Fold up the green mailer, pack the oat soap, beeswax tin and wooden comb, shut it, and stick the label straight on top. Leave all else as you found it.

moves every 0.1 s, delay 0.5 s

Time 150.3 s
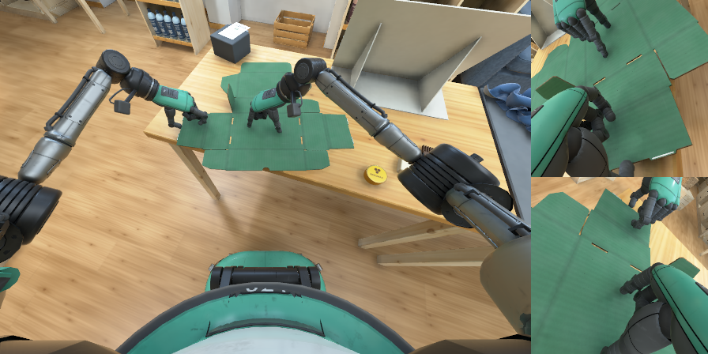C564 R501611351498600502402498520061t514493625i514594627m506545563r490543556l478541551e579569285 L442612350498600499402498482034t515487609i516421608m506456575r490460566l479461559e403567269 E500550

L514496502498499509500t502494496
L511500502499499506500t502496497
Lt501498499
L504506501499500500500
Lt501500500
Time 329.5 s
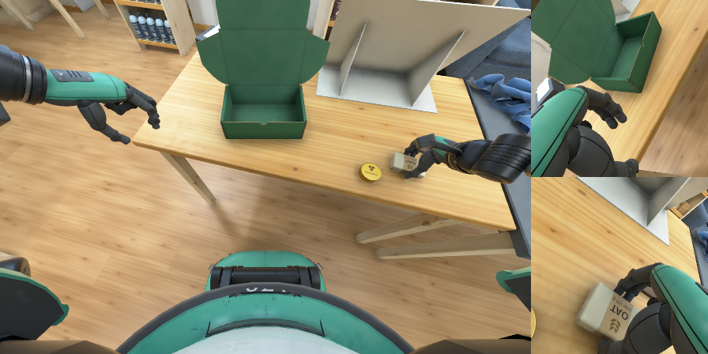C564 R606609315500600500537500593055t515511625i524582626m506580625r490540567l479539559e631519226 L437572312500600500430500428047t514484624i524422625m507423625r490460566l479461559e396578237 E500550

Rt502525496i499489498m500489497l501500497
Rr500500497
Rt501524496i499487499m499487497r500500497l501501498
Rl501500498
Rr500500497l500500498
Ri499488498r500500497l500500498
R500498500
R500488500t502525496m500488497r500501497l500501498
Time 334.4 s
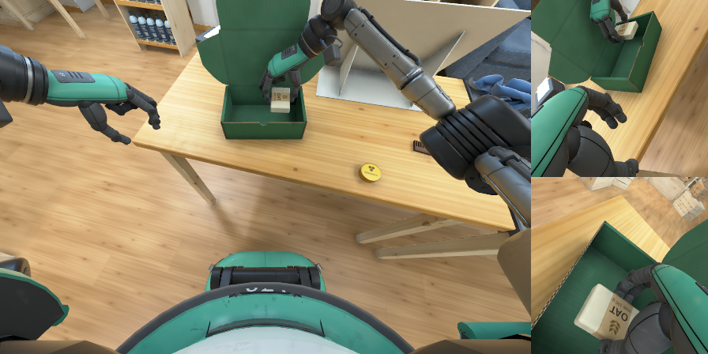C564 R512594360500600500400500502049t515513624i524577626m506577625r490542556l478541551e579554292 L437572312500600500430500428047t514484624i524422625m507423625r490460566l479461559e396578237 E500550

R500508500t500506500i500497500m500497500
Rt500499500i500501500m500501500
Rt500499500i500502500
Rt500499500i500502500m500502500
Rt500498500i500502500m500503500
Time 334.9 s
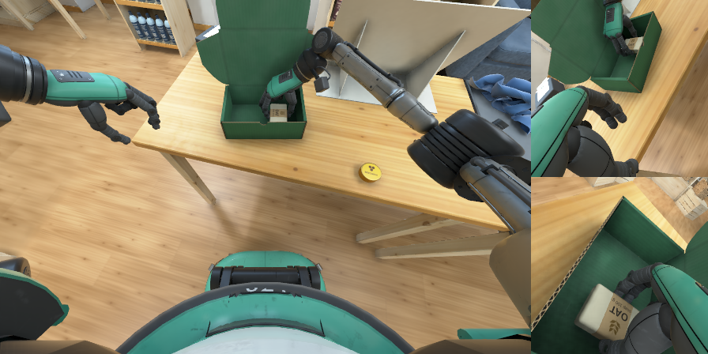C564 R512607360500600500400500502049t515513624i524577626m506577625r490542556l478541551e577558291 L437572312500600500430500428047t514484624i524422625m507423625r490460566l479461559e396578237 E500550

Rt500495500i500506500m500507500r500499501l500499501
Rt500494500i500509500m500508500r501497503l501498503
Rt500497500i500507500r500498506l501498505
Rl500500504
Rt500501500r500500503l500500503
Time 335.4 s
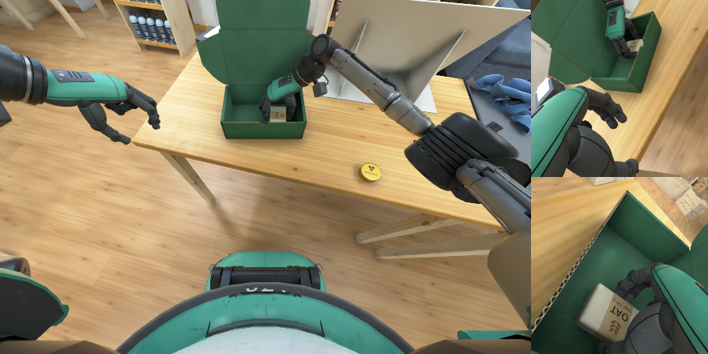C564 R512609360500600500400500502054t515510625i524579626m506579625r490542556l478541551e577558290 L437572312500600500430500428047t514484624i524422625m507423625r490460566l479461559e396578237 E500550

Rr500500502
Rr500500502l500500502
Rr500500502
Rr500500502l500500502
Rr500500502
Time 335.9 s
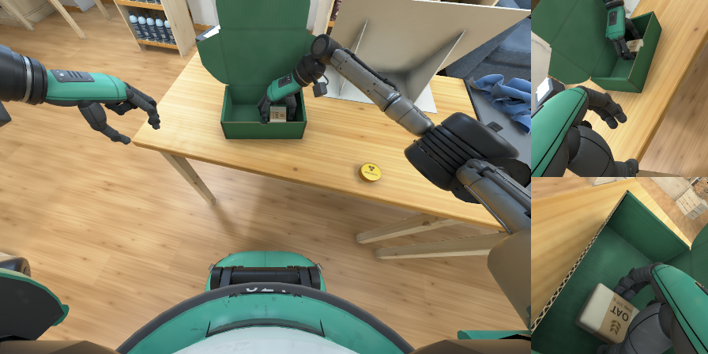C564 R512609360500600500400500502067t515505625i524587626m506587625r490540561l479539555e577558290 L437572312500600500430500428047t514484624i524422625m507423625r490460566l479461559e396578237 E500550

R500495500l501500501
R500486500l501500501
R501472500
R501459500l500499501
R500451500
R499448500
R507459494499505500500m500501500e516485500
R521477483499512500500
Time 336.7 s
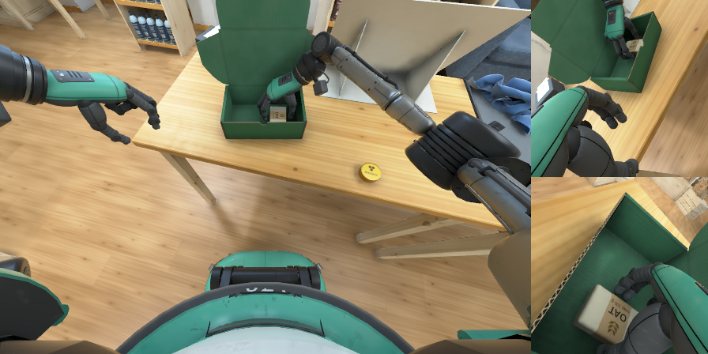C564 R512606360500600500400500502066t515506625i524588626m506587625r490540566l479540559e578557291 L437572312500600500430500428047t514484624i524422625m507423625r490460566l479461559e396578237 E500550

R534494473500518500500t500499500i500501500m500501500
R537499469500520501500
R537499469500520501500m500501500
R535499470499520500500
R535499470499520500500t500499500i500501500m500501500
